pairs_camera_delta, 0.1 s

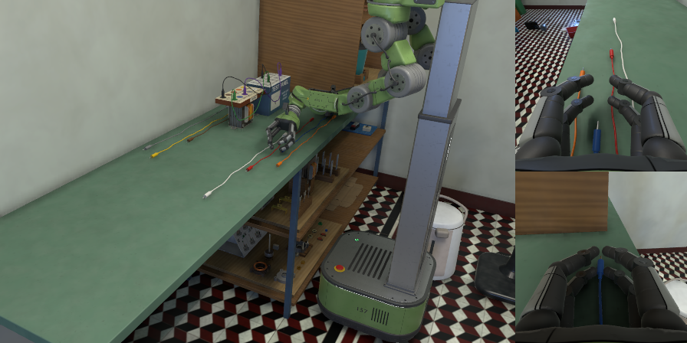R 384 -318 2289, 46 -10 88, 87 24 -42, 3, tips 18 -9 147, 18 10 147, -18 11 147, -18 -14 148. L 69 -103 1776, -40 77 -49, -89 -21 41, 22, tips 18 19 147, 18 -19 146, -18 -19 147, -18 19 147. Base. Camera 742, 3 -90 -44

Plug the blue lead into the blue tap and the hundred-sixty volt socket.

R: position x=+3 y=-9 z=-5 rotation rx=-1.1 ry=+0.3 rz=+1.2 thumb thumb_x=+0 thumb_y=+0 thumb_z=+0 index index_x=+0 index_y=+0 index_z=+0 middle middle_x=+0 middle_y=-2 middle_z=-1 ring ring_x=+0 ring_y=+11 ring_z=-4 | L: position x=+0 y=+0 z=+0 grip=+1 thumb thumb_x=+0 thumb_y=+0 thumb_z=+0 index index_x=+0 index_y=+0 index_z=+0 middle middle_x=+0 middle_y=+0 middle_z=+0 ring ring_x=+0 ring_y=+0 ring_z=+0 | base forward=+0 left=+0 turn_left=+0.0
